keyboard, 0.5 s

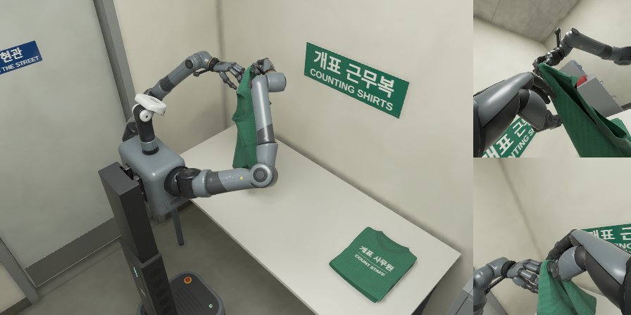R 37 806 1493, -66 47 58, 54 -25 81, 0, tips 17 44 120, 24 56 124, 6 56 124, -13 52 121. L -28 910 1557, 59 70 -39, -59 71 39, 36, tips 17 -21 124, 26 -73 124, 6 -73 124, -15 -73 121. Base. Camera 1668, -2 65 76, 100 4 0

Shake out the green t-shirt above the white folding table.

L> a15 f1 w13
